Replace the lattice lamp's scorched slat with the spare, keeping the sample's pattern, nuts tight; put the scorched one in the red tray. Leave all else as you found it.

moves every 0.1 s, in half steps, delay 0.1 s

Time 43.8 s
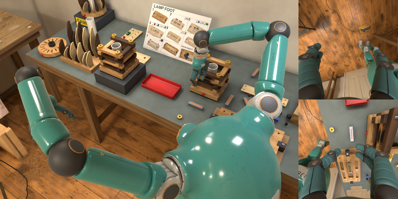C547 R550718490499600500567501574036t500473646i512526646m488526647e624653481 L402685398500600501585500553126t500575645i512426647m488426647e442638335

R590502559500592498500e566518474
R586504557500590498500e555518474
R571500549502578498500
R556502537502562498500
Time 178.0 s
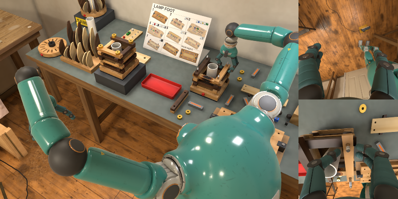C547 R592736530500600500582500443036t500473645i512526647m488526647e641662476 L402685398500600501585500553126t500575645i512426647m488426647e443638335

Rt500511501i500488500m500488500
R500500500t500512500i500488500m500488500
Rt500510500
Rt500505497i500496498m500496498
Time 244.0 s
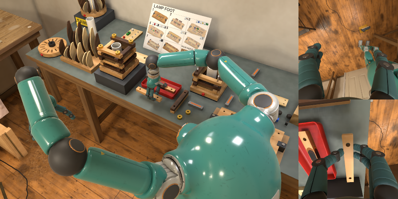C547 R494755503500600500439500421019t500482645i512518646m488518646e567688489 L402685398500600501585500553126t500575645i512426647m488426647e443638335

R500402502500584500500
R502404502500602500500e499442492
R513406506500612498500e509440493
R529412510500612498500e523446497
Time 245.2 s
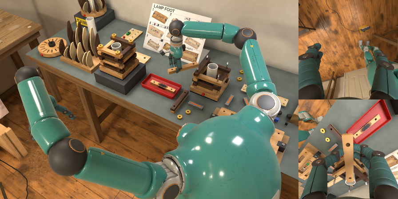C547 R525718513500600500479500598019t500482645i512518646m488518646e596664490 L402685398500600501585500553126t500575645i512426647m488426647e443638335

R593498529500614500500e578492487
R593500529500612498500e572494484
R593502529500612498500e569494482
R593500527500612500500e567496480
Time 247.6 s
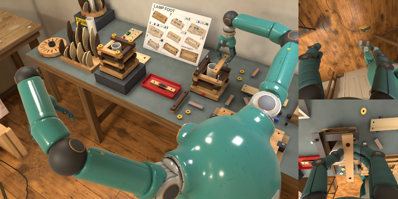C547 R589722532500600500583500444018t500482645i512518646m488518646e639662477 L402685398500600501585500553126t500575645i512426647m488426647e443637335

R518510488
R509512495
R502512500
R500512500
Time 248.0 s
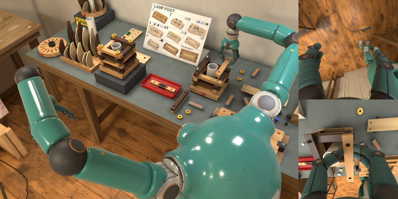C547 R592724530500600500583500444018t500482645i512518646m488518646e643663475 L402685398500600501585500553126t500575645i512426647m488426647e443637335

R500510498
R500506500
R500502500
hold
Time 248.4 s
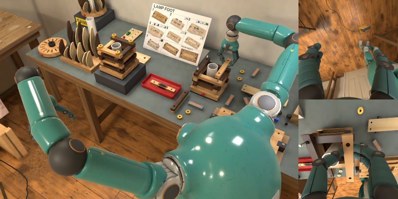C547 R592726530500600500583500444018t500482645i512518646m488518646e643663475 L402685398500600501585500553126t500575645i512426647m488426647e443637335

hold
R500500500
R500504500
R500508500
R500512500
R500512500
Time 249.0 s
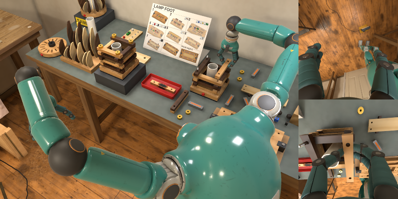C547 R592727530500600500583500444018t500482645i512518646m488518646e643663475 L402685398500600501585500553126t500575645i512426647m488426647e443637335

R500508500
R500504500
hold
hold
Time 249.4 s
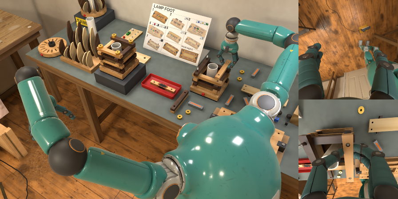C547 R592729530500600500583500444018t500482645i512518646m488518646e643664475 L402685398500600501585500553126t500575645i512426647m488426647e443637335

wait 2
R500514500
R500528500
R500532500e500500504
R500526500e498496504
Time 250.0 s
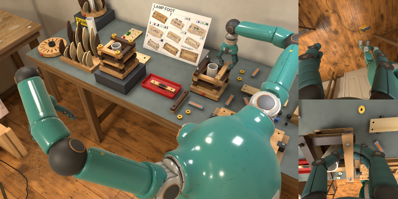C547 R592732530500600500583500444018t500482645i512518646m488518646e643665476 L402685398500600501585500553126t500575645i512426647m488426647e443637335

R500518500e500500500
R500514500e500500504
R500506500
hold
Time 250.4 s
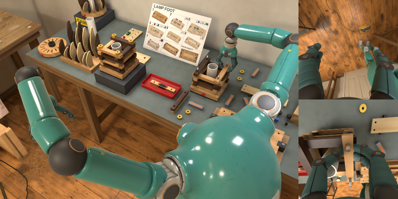C547 R592736530500600500583500444018t500482645i512518646m488518646e642664476 L402685398500600501585500553126t500575645i512426647m488426647e443637335

hold
Rt500509497i500492498m500492498
Rt500499500i500499500m500499500
Rt500498500i500501500m500501500
Rt500498500i500503500m500503500
Rt500497500i500504500m500504500
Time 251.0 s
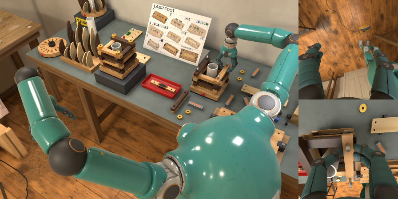C547 R592736530500600500583500444022t500480645i512519647m488519646e642664476 L402685398500600501585500553126t500575645i512426647m488426647e443637336

Rt500494500i500507500m500506500
Rt500494500i500507500
hold
Ri500502500
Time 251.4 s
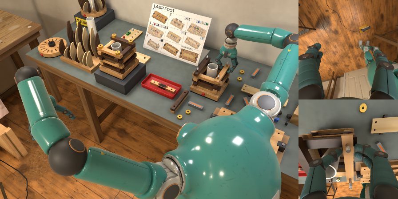C547 R592736530500600500583500444033t500475645i512525646m488524646e642664476 L402685398500600501585500553126t500575645i512426647m488426647e443637335

Rm500501500
Ri500499500
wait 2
R500498500
R500484500
R500462500
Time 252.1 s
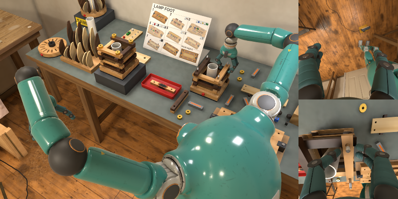C547 R592736530500600500583500444036t500473645i512526646m488526647e642664476 L402685398500600501585500553126t500575645i512426647m488426647e443637335

R500442500
R500426502
R492430497500496500500
R479448489500488500500
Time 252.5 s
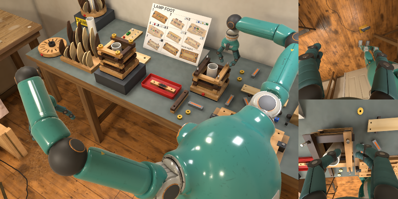C547 R592723530500600500583500444036t500473645i512526646m488526647e643662475 L402685398500600501585500553126t500575645i512426647m488426647e443637335

R456468479500470500500
R428482463500444500500
R409492453500424500500e463484520
R401498450498412500500e455482521
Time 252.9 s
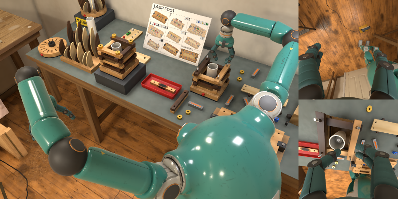C547 R581716524500600500596500472036t500473645i512526646m488526647e640660476 L402685398500600501585500553126t500575645i512426647m488426647e443637335

R403500450498406500500e449484522
R403504448498404500500
R403498450500404502500
R405500450500404502500
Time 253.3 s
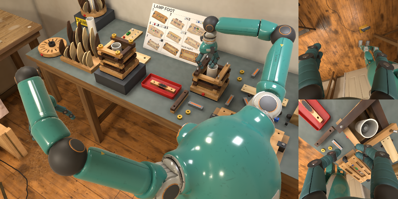C547 R559716512501600500591499541036t500473645i512526646m488526647e629657481 L402685398500600501585500553126t500575645i512426647m488426647e443638335

R403500448498404502500e431492520
R403500450498404502500e427492517
R403506452500404502500
R409520453500404500500
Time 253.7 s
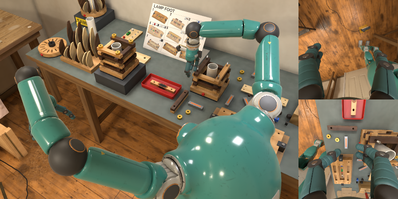C547 R538716501500600500541500591036t500473645i512526646m488526647e613655485 L402685398500600501585500553126t500575645i512426647m488426647e443637335

R422538458500404500500
R443568469498404502500e446532516
R466592482498404502500
R487604494500404502500
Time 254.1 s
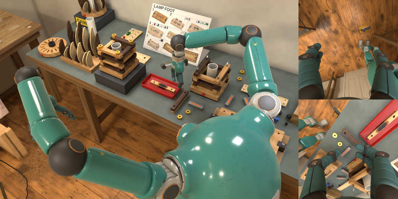C547 R523727493500600500471500596036t500473645i512526646m488526647e598660489 L402685398500600501585500553126t500575645i512426647m488426647e443638335

R498604498500412502500
R502592498500426500500
R502572500500448500500e493534507
R500550500500474500500
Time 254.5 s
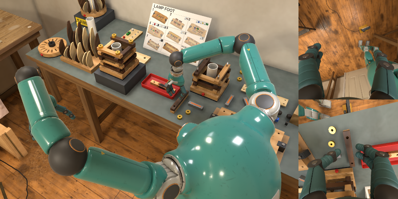C547 R522748493500600500421500562036t500473645i512526646m488526647e595672493 L402685398500600501585500553126t500575645i512426647m488426647e443637335

R500526500500492502500
R500512500
hold
hold
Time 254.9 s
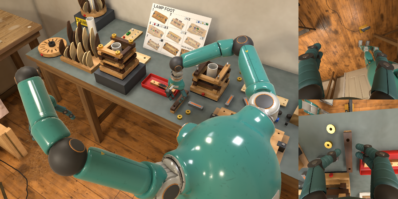C547 R522754493500600500417500556036t500473645i512526646m488526647e594675493 L402685398500600501585500553126t500575645i512426647m488426647e443637335

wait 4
R502518500
R502536500
R502540500500502498500
R500534500
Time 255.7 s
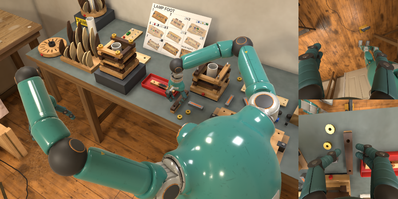C547 R523757493500600500417500556036t500473645i512526646m488526647e594677494 L402685398500600501585500553126t500575645i512426647m488426647e443637335

R500526500
R500520500
hold
hold
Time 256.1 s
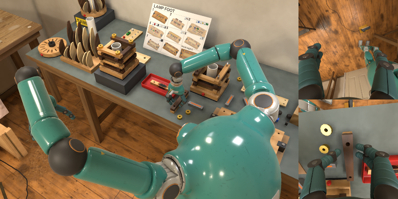C547 R523763493501600500418500557036t500473645i512526646m488526647e593681494 L402685398500600501585500553126t500575645i512426647m488426647e443637335

R500500500t500504500i500496500m500496500
Rt500511500i500488500m500488500
Rt500511500m500488500
Rt500511500i500489500m500489500
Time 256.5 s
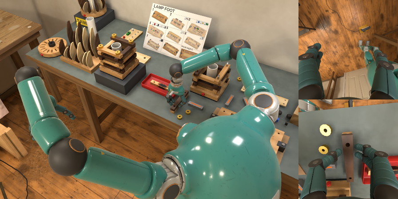C547 R523764493500600500418500557028t500477645i512522647m488522647e593681494 L402685398500600501585500553126t500575645i512426647m488426647e443637335

Rt500504498i500498498m500498498
Rt500511495i500493496m500493496
Rt500518491i500488494m500487494
Ri500487495
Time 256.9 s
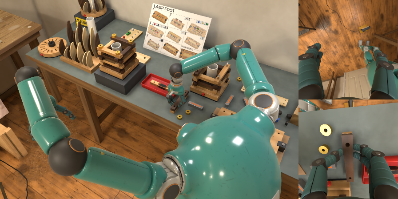C547 R523764493500600500418500557020t500481645i512518646m488518647e593681494 L402685398500600501585500553126t500575645i512426647m488426647e443637335

Rt500518492i500485495m500485495
hold
hold
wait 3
R500484500
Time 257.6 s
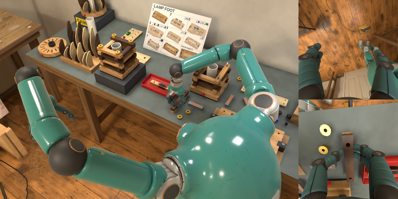C547 R523764493500600500418500557019t500483645i512518646m488518646e593681494 L402685398500600501585500553126t500575645i512426647m488426647e443637335

R500466500
R500440500500496500500e509464495
R500418500500488500500e511454493
R498402500500472500500e513452491
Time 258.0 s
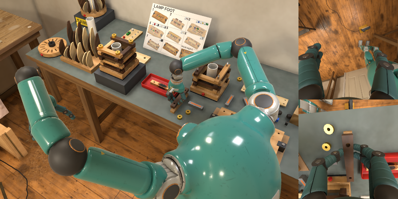C547 R523757493500600500417500556019t500483645i512518646m488518646e594677493 L402685398500600501585500553126t500575645i512426647m488426647e443637335

R500400500498456500500e513456491
R502396502500446500500e513458490
R510400503500442500500e513464490
R529408510500438500500e534466488
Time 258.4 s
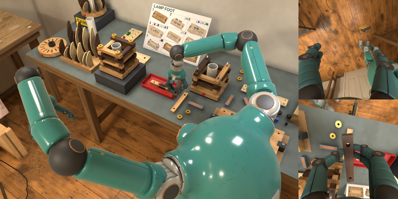C547 R523735493500600500404500530019t500483645i512518646m488518646e597667492 L402685398500600501585500553126t500575645i512426647m488426647e442638335

R553428514498438500500
R576454521498438500500
R593478527500438500500
R599494528500438500500
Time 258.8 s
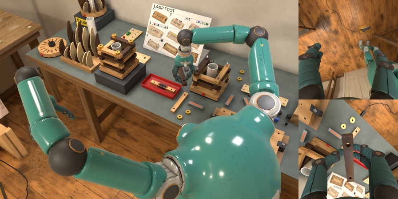C547 R533719496499600500401499484019t500483645i512518646m488518646e608662489 L402685398500600501585500553126t500575645i512426647m488426647e443638335

R599498528500438498500
R597500528500438498500e582506472
R595502528500440500500e579500465
R584504524498444500500
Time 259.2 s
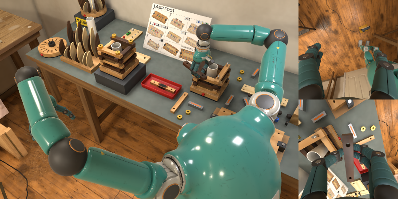C547 R555718502500600500419500442019t500483645i512518646m488518646e627664485 L402685398500600501585500553126t500575645i512426647m488426647e443638335

R566506518498454500500
R541508513500472500500
R519514506500488498500
R506510501500496498500
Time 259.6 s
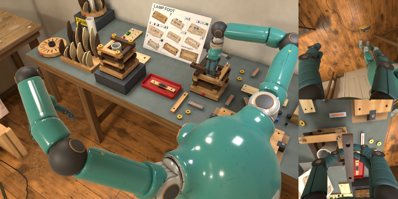C547 R570719506499600500442499419019t500483645i512518646m488518646e639665479 L402685398500600501585500553126t500575645i512426647m488426647e443638335

R500504500
hold
hold
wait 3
R512504514
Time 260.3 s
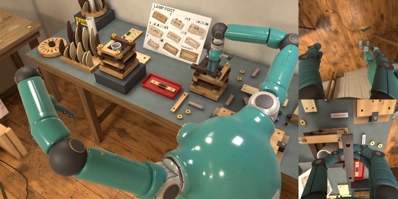C547 R570721507500600500443500418019t500483645i512518646m488518646e639666479 L402685398500600501585500553126t500575645i512426647m488426647e443638335

R523508527
R521510525
R514510516
R507512509502500500500
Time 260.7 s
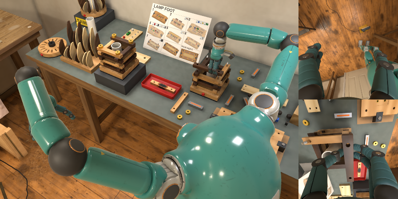C547 R574722511500600500443500418019t500483645i512518646m488518646e640666478 L402685398500600501585500553126t500575645i512426647m488426647e443638335

R502514504
R500514500
R500512498
hold
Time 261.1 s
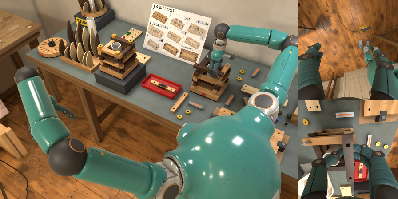C547 R575725512500600500443500418019t500483645i512518646m488518646e641667478 L402685398500600501585500553126t500575645i512426647m488426647e443638335

R500502500
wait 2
R498502500t500517493m500484494
R498504500
R500508500
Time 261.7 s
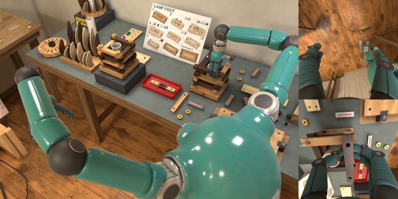C547 R574726512500600500443500418019t500483645i512518646m488518646e641667478 L402685398500600501585500553126t500575645i512426647m488426647e443638335

R500512498
R500510498
R500506500
R500504502
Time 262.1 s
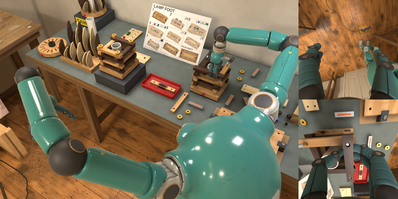C547 R574728511500600500443500418019t500482645i512518646m488518646e641668478 L402685398500600501585500553126t500575645i512426647m488426647e443638335

hold
hold
R500500500
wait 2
R500506500
R500512500
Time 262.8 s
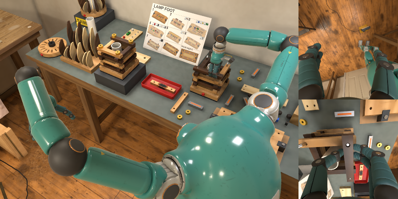C547 R574729512500600500443500418019t500482645i512518646m488518646e641668478 L402685398500600501585500553126t500575645i512426647m488426647e443638335

R500514500
R502512500
R502508498
hold
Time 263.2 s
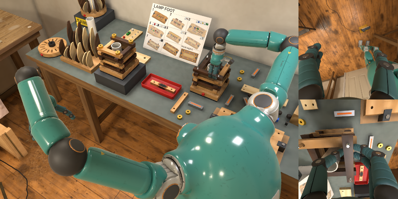C547 R574732512500600500443500418019t500482645i512518646m488518646e641669479 L402685398500600501585500553126t500575645i512426647m488426647e443638335

R500502500
hold
Rt500513495i500489496m500488496
Rt500505499i500496499m500496499
Rt500499500i500501500m500501500
Rt500498500i500502500m500502500
Rt500497500i500503500m500503500
Rt500496500i500504500m500504500
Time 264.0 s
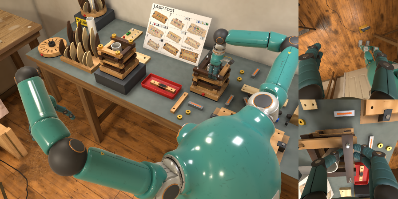C547 R574732512500600500443500418022t500480645i512519646m488520647e641669479 L402685398500600501585500553126t500575645i512426647m488426647e443638335

Rt500494500i500506500m500506500
Rt500495500
hold
hold
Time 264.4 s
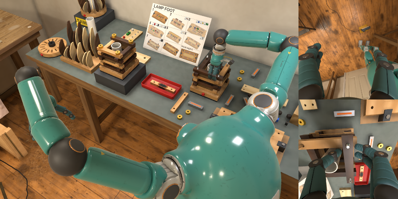C547 R574732512500600500443500418033t500475645i512525646m488525647e641669479 L402685398500600501585500553126t500575645i512426647m488426647e443638335

Rt500499500
hold
R500498500
hold
R500494500
R500476500
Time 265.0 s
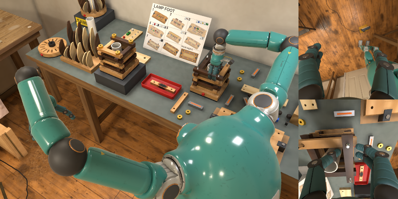C547 R574732512500600500443500418036t500473645i512526646m488526647e641669479 L402685398500600501585500553126t500575645i512426647m488426647e443638335

R500454500
R500442500
R492442497500502500500
R467458488500512500500e475484511
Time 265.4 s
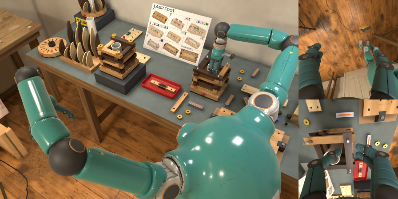C547 R574722512500600500443500418036t500473645i512526646m488526647e641667478 L402685398500600501585500553126t500575645i512426647m488426647e443638335

R438474478500524500500e457484521
R415486470500540500500
R401496466500552500500
R398500464500556500500
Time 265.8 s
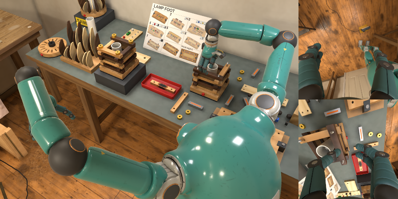C547 R560716506500600501426500433036t500473645i512526646m488526647e633664482 L402685398500600501585500553126t500575645i512426647m488426647e443637335

R398500464500558500500
R398502464500558500500e409484521
R400506464500558500500
R407524467500558500500
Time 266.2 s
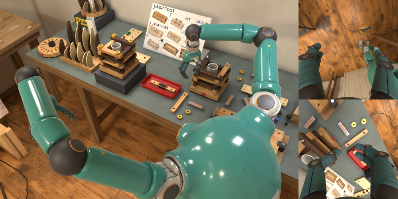C547 R538717498500600500405500469036t500473645i512526646m488526647e614662488 L402685398500600501585500553126t500575645i512426647m488426647e443637335

R421548472500558502500
R448576482502558502500
R475596491502558500500
R493608495500558500500e485536510
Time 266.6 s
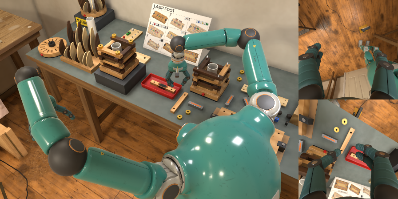C547 R523729493500600500401500512036t500473645i512526646m488526647e598665491 L402685398500600501585500553126t500575645i512426647m488426647e443638335

R498606498500556502500
R500596500500548502500
R502584500500540500500
R500560500502526500500
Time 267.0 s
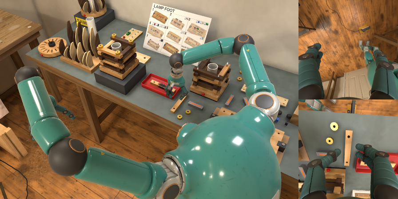C547 R522751493500600500413501549036t500473645i512526646m488526647e595673493 L402685398500600501585500553126t500575645i512426647m488426647e443638335

R500538500502512500500
R502518500
hold
R500500500
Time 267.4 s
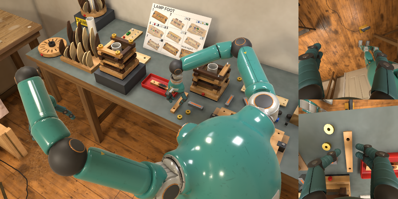C547 R523759493500600500417500556036t500473645i512526646m488526647e594678494 L402685398500600501585500553126t500575645i512426647m488426647e443638335

hold
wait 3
R498516500
R498532500e494512501
R500538498498502500500e494514501
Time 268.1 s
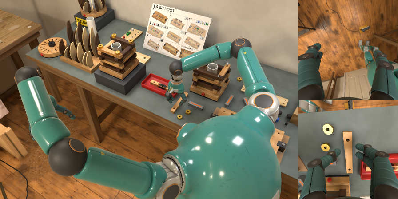C547 R522761493500600501417500556036t500473645i512526646m488526647e593679494 L402685398500600501585500553126t500575645i512426647m488426647e443637335

R500532498
R500526498
R500518500
R500510500
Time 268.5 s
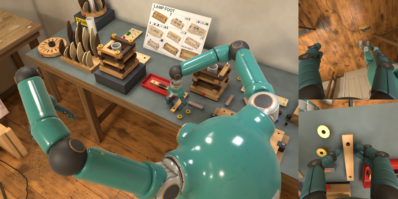C547 R522767492500600500418501557036t500473645i512526646m488526647e592682494 L402685398500600501585500553126t500575645i512426647m488426647e443637335

R500504500
hold
Rt500504500i500496500m500496500
Rt500512500i500488500m500488500
Rt500512500m500488500
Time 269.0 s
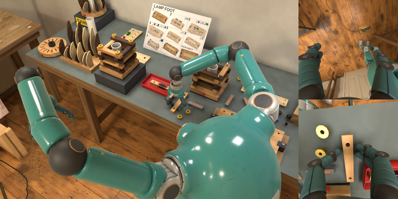C547 R522768492500600500418500557035t500474645i512525646m488525647e592683494 L402685398500600501585500553126t500575645i512426647m488426647e443637335

Rt500511500i500489500m500488500
Rt500504498i500498499m500497499
Rt500511494i500493496m500492496
Rt500518490i500487493m500487493
